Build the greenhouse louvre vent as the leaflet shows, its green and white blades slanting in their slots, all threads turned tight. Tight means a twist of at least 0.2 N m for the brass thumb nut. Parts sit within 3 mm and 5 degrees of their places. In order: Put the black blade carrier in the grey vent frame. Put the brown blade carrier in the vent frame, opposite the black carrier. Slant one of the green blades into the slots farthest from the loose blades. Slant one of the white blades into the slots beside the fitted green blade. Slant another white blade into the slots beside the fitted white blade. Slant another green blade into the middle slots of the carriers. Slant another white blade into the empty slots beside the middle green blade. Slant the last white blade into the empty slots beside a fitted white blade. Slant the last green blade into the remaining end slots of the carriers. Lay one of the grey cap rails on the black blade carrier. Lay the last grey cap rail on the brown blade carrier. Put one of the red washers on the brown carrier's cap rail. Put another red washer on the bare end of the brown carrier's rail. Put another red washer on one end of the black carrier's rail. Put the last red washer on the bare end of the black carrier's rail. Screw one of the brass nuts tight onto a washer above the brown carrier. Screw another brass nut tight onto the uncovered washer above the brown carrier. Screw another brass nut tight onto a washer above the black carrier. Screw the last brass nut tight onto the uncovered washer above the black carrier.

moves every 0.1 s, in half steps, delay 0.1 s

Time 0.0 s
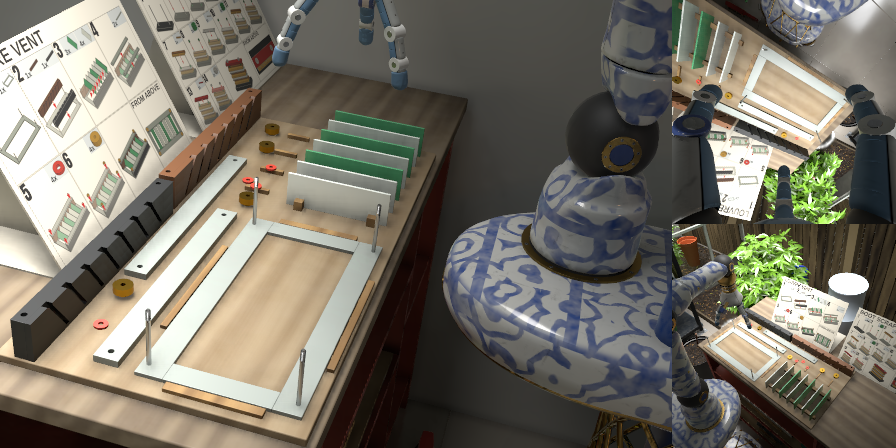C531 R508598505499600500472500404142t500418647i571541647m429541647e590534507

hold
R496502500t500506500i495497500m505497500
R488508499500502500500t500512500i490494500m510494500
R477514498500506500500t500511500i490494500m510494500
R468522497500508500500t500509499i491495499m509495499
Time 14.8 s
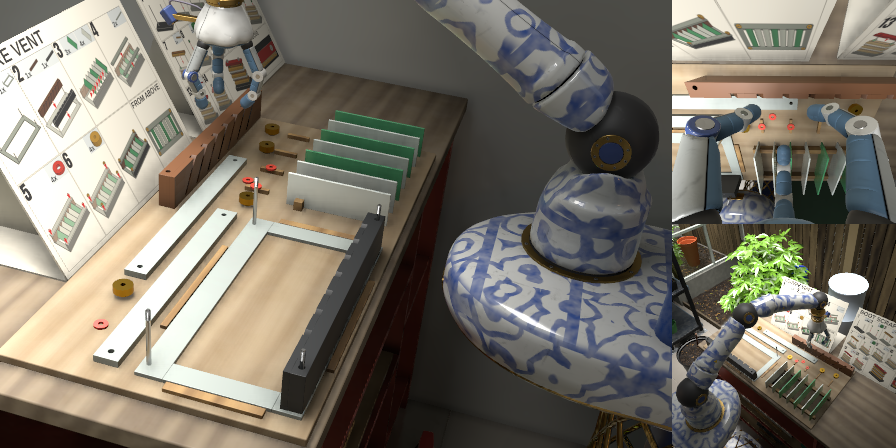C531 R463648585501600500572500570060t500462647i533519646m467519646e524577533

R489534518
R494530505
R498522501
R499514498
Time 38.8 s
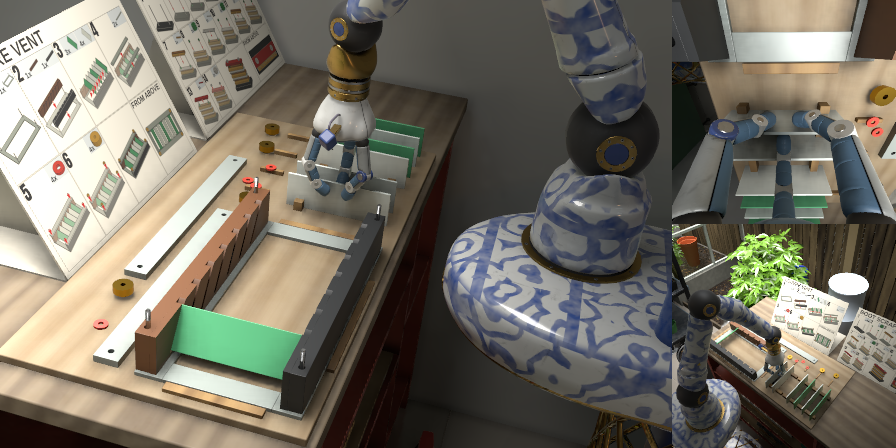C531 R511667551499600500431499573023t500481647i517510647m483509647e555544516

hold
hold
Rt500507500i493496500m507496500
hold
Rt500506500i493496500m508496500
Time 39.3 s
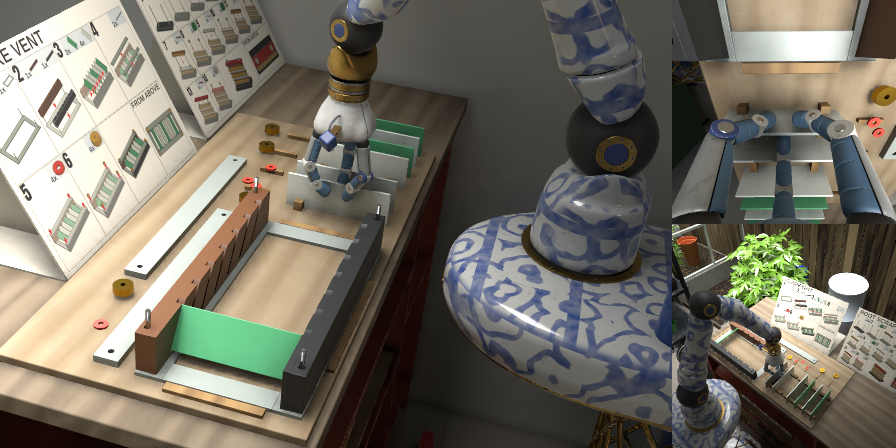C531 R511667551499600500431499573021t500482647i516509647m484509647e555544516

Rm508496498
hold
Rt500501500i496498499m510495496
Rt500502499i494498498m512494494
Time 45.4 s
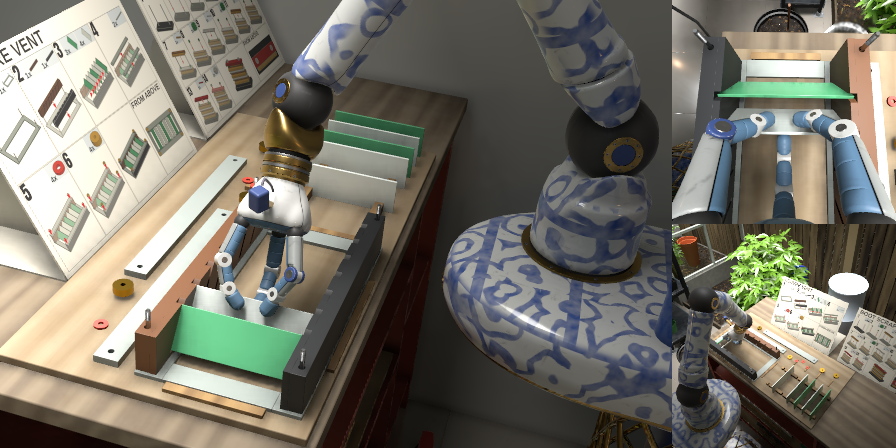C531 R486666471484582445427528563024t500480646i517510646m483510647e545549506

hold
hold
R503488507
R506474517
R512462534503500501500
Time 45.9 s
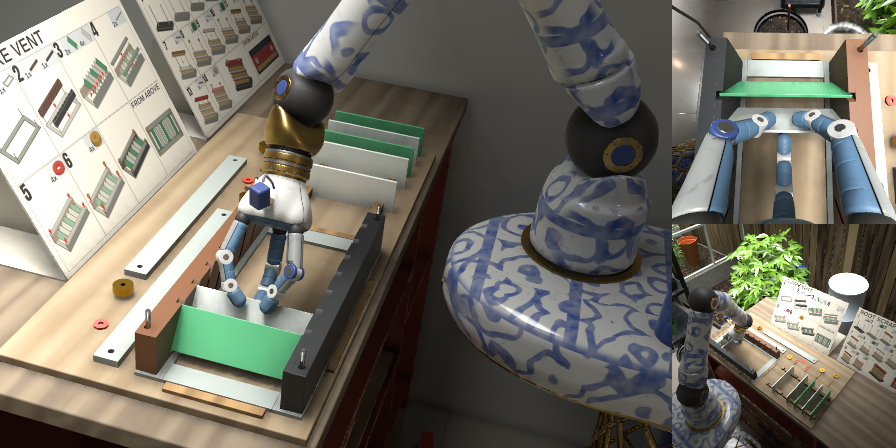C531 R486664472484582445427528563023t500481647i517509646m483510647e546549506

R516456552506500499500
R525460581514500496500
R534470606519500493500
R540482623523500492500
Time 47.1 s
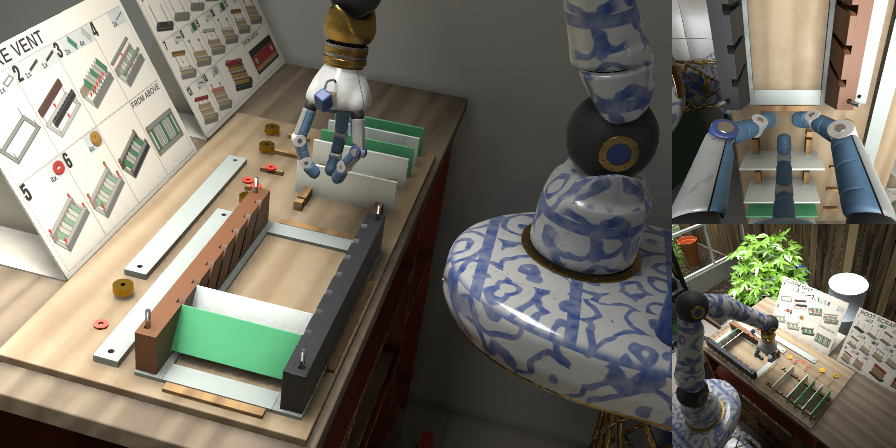C531 R507652539494599484430507571023t500481647i517509646m483510647e564539513

R535510609525500493500
R525524583519500493500
R515536551514500496500
R507538523
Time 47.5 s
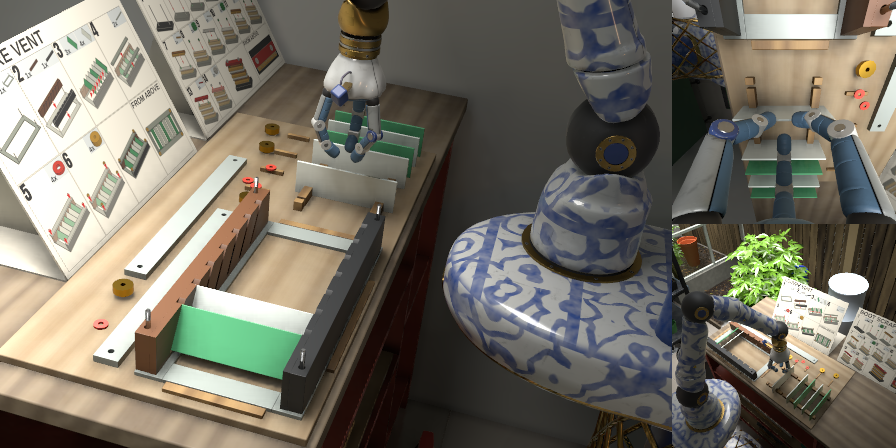C531 R514655559499600498431500572023t500481647i517509646m483510647e562541517

R503530507
R501520502
R500512500
R500506500
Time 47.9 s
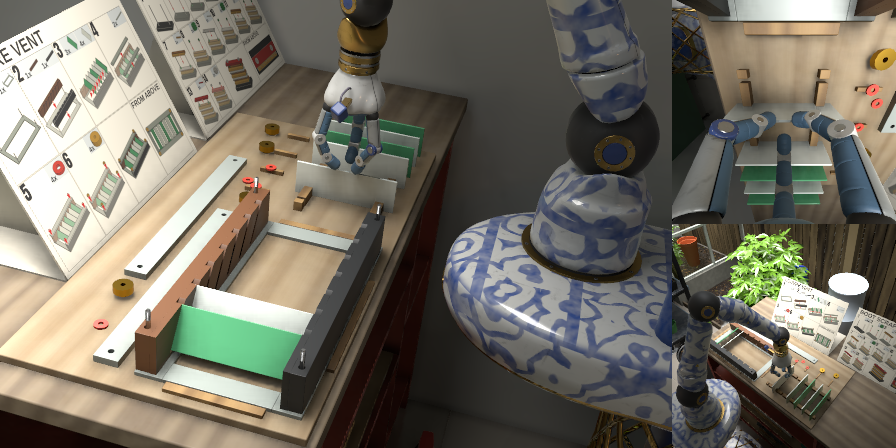C531 R514661561499600500431499572023t500481647i517509646m483510647e557543518

hold
hold
R499510498
R498520496
R499522498
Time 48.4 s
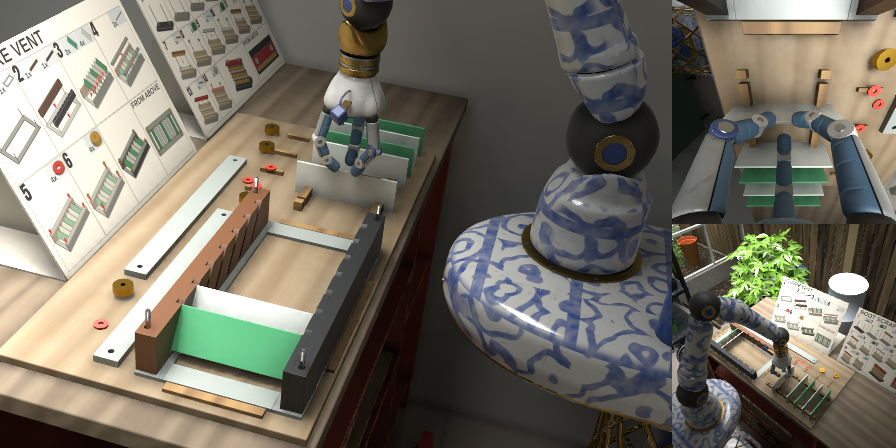C531 R514662561499600501431499572023t500481647i517509646m483510647e556543519

R500520500
R501514502
R501508502
R501504502
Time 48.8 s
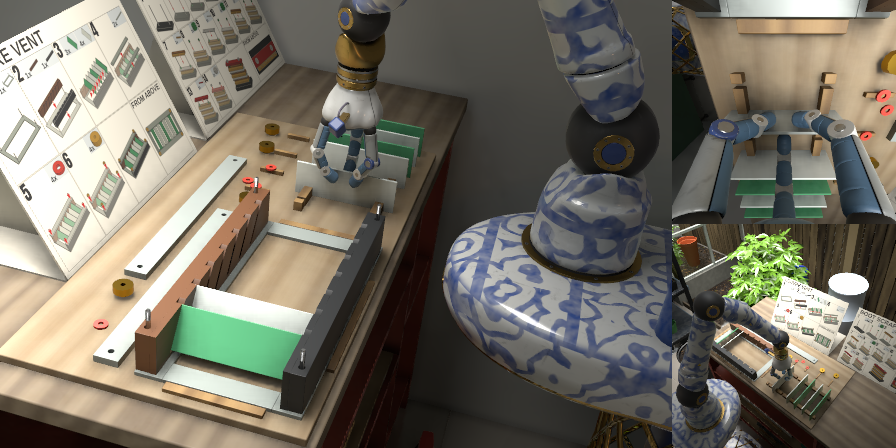C531 R514667561499600501431499572023t500481647i517509646m483510647e553545520

hold
hold
hold
Rt500508500i493497501m507496501
hold
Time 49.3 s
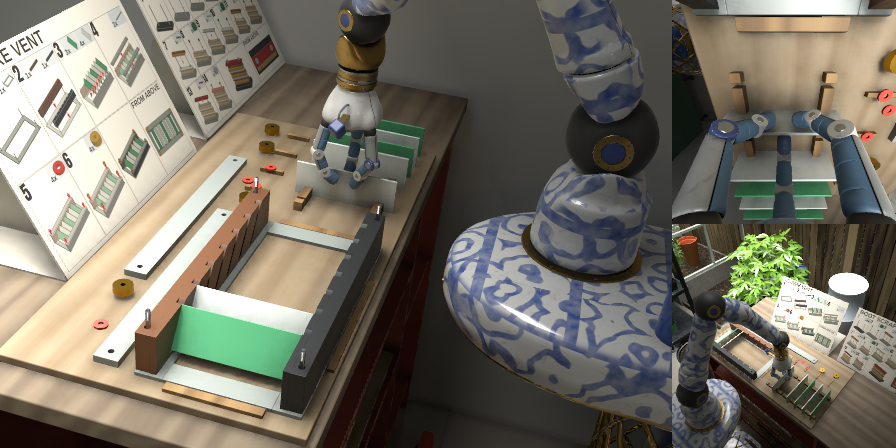C531 R514667561499600501431499572022t500481647i517509646m483510647e553545520

Rt500506500i493496500m508495499
Rm508495497
Rm507496497
Ri497498499m511494495
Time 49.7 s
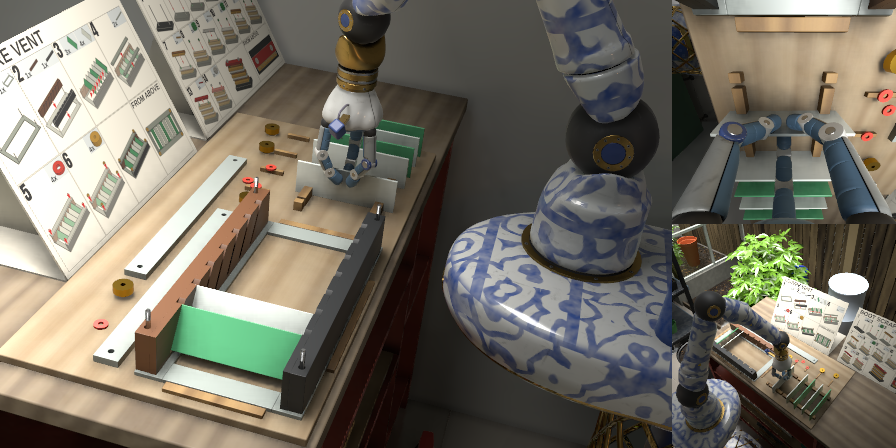C531 R514667561499600501431499572008t500488647i511506647m490506647e553545520

Rt500502499i495498498m512493494
Ri493498497m512493493
Rt500504498i491499497m514493492
Rt500505497i489500496m514493491
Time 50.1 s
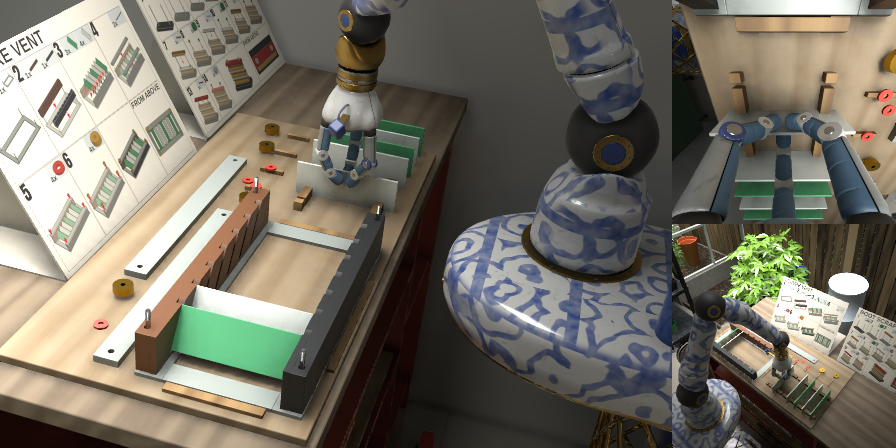C531 R514667561499600501431499572006t500487647i510504647m492504647e553545520

Ri488501495
hold
hold
R500494500t500501501i499501500m504499498
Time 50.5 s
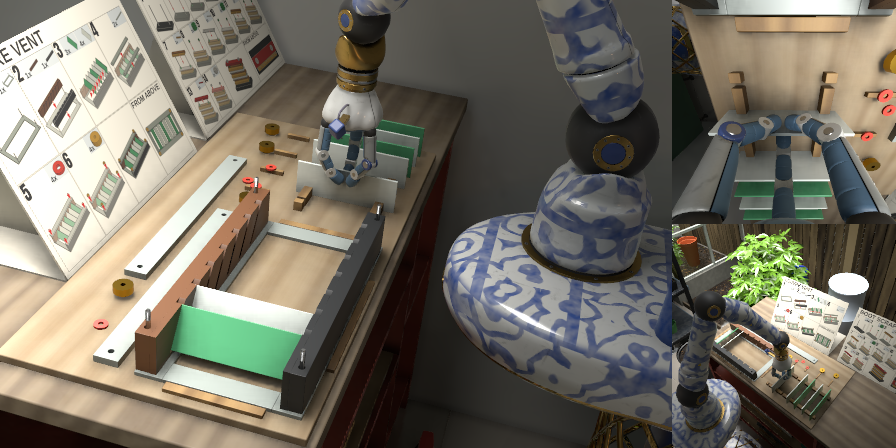C531 R514667561499600501431499572005t500488646i509504647m492504647e553545520

R500486500i499501499m507498496
R500470500m510496495
R500454500t500503499i497501498m513494492
R499436494497500499500t500503498i495501498m514493491
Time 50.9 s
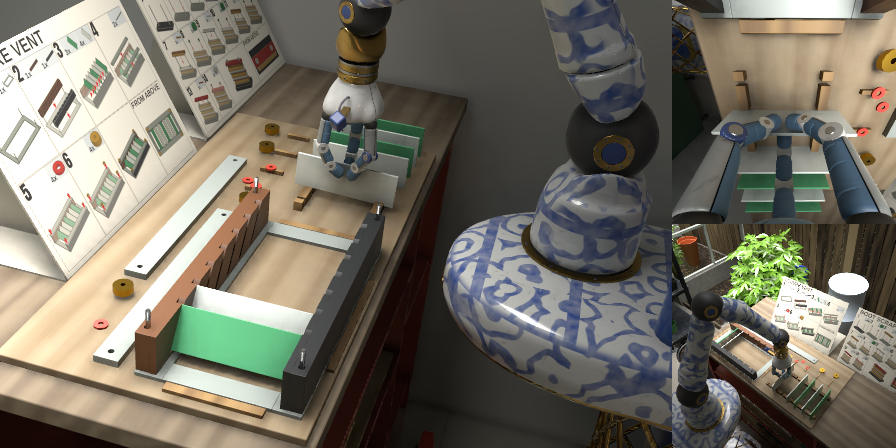C531 R514663561499600501431499572006t500488648i511505647m492505647e555544519

R494426483496500500500t500504497i493502498
R483430455488500503500
R474444426480500505500
R466464403474500506500
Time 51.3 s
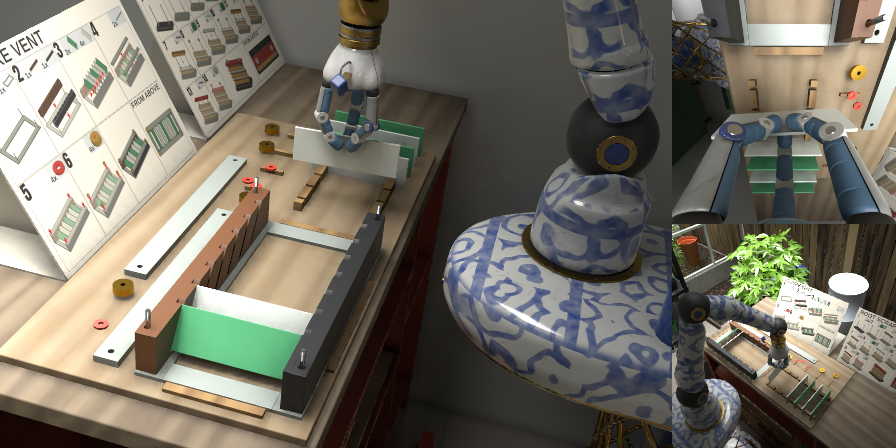C531 R512649554497600495431502572006t500488646i511505647m493505646e564539516

R464482389468500508500
R460492382467500509500
R460496380467500509500
R460498380467500509500
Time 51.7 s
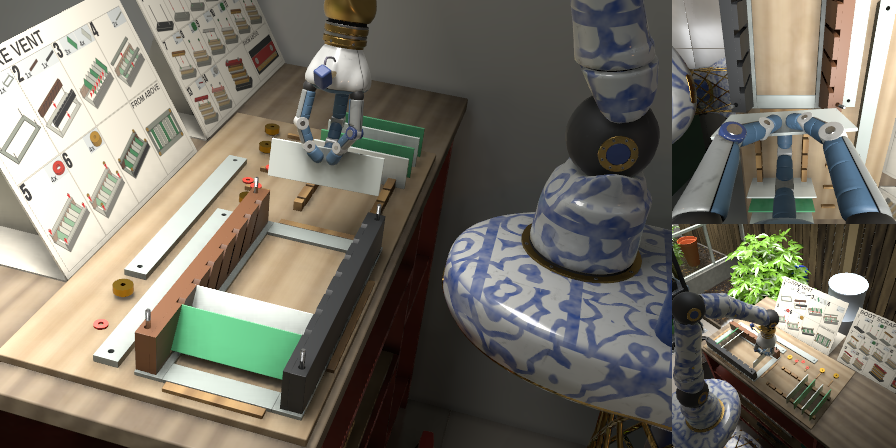C531 R504645531492596475430513571006t500488646i511505647m493505646e568538513

R460500380466500512500
R460504382467502511500
R463512387471502509500
R470522406477500507500e465514487
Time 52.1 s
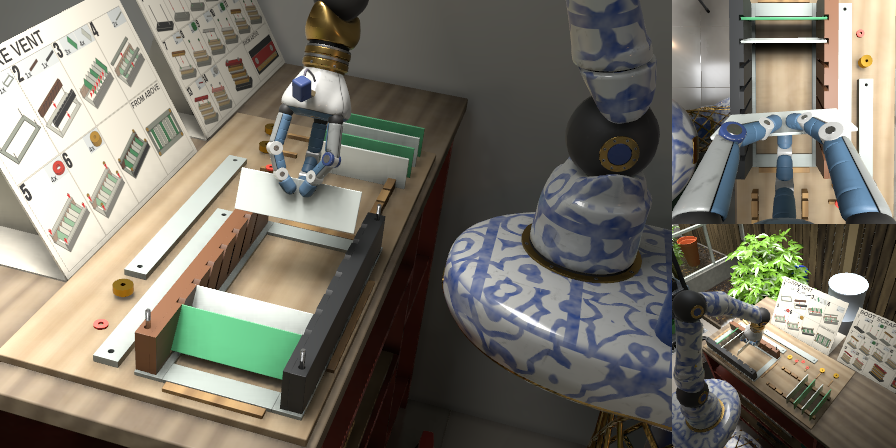C531 R496645505486588454429523567006t500488646i511505647m493505646e565539512

R479530431485500505500
R487530458
R494526478
R497518488
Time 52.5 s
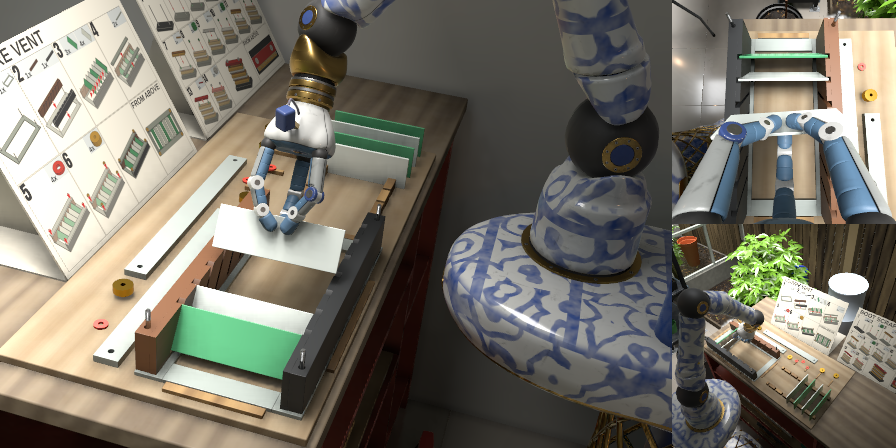C531 R491650492484583447429527564006t500488646i511505647m493505646e559541509

R498512492498500501500
hold
R500502500
hold
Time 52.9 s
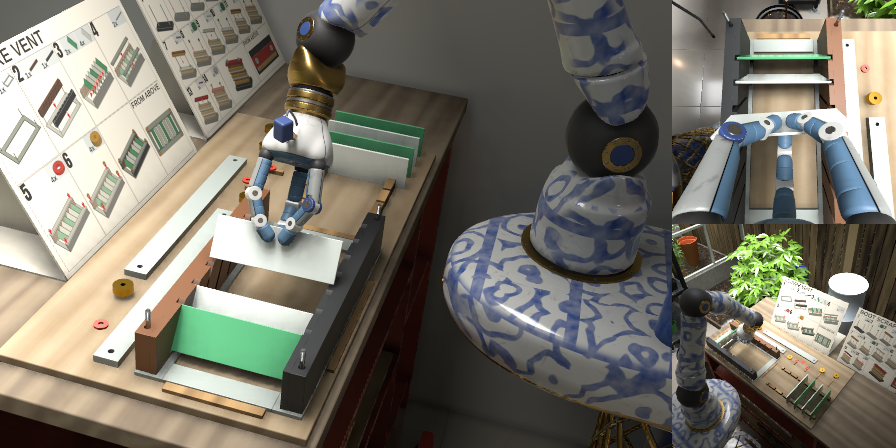C531 R491653491484583446428528564006t500488646i511505647m493505646e556542509

hold
R500502500492508502500
R502506499485512500500
R500510496487508501500
R498516492496504500500
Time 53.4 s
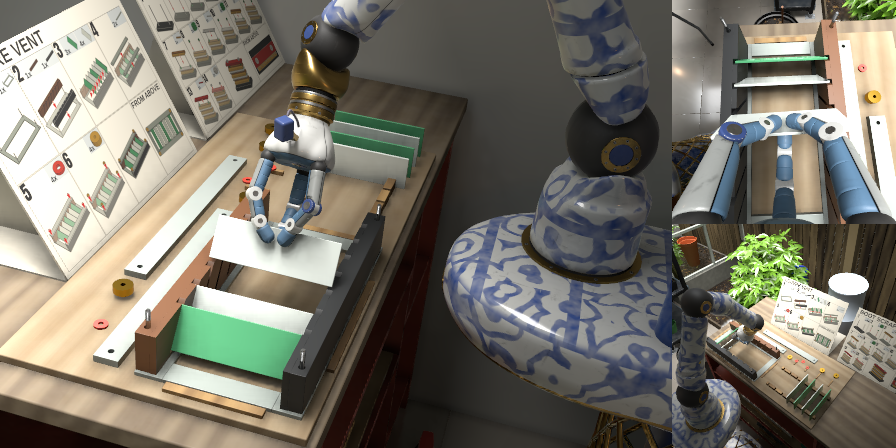C531 R491653490481580443431531566006t500488646i511505647m493505646e556543511

R497522484
R495526480500500500500
R494532478
R494534478
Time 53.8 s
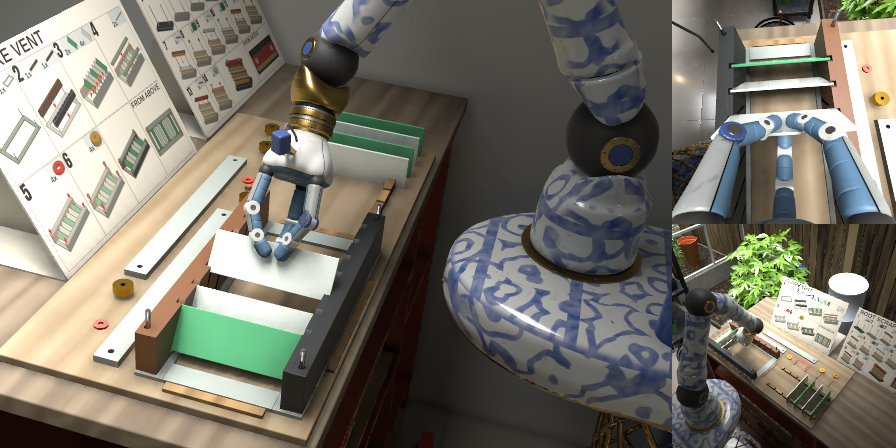C531 R490658487480578441432532566006t500488646i511505647m493505646e552545511

R494532478
R496526482
R499518487
R498510492
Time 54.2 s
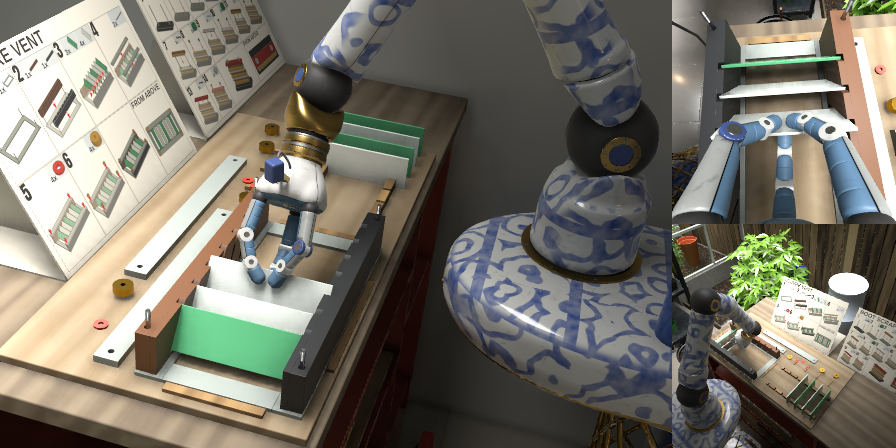C531 R489664483480578441432532566006t500488646i511505647m493505646e547548510

hold
hold
R500500500
hold
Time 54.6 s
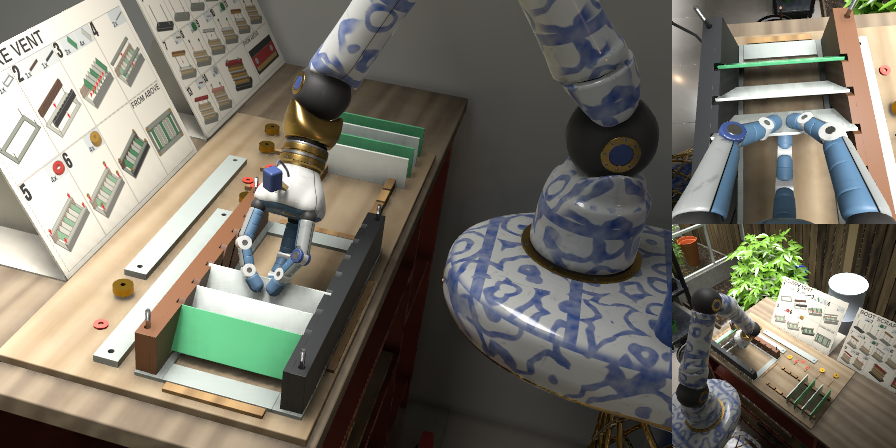C531 R489666482480578441432532566006t500488646i511505647m493505646e546549510

Rt500491500i506503500m494504500
Rt500492498i506504499
Rt500492498m494504500
Rt500495500i506504500m493504500
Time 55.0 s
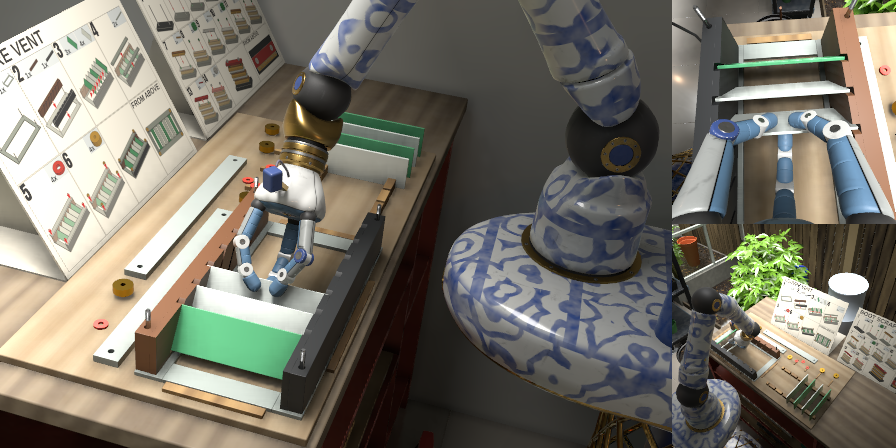C531 R489666482480578441432532566016t500482645i515507646m489508646e546549510

Rt500499501i502502500m495502500
Rt500501502i500501501
Rm499499501
hold
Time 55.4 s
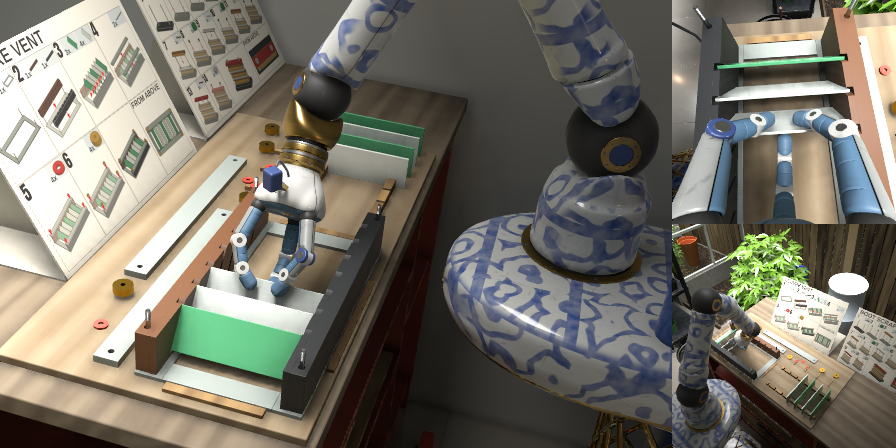C531 R489666482480578441432532566024t500480646i518510647m484510646e546549510

Ri499500500
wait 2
R503486507
R507472519
R511460539504500498500
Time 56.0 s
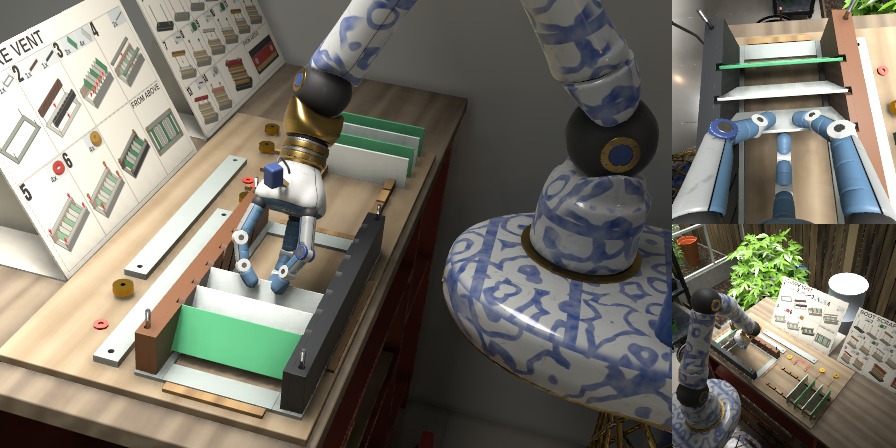C531 R489664483480578441432532566023t500481646i517510647m484509647e546548510

R519454560507500497500
R528462588512498497500
R536472616518498496500
R541484631523498493500
